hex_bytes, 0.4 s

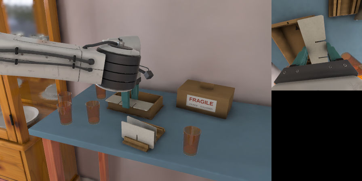R -20 406 835, 0 100 0, -46 0 -89, 63. Base. Camera 461, 0 39 92, 100 0 0

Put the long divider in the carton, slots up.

8008008008008008001F8800800800
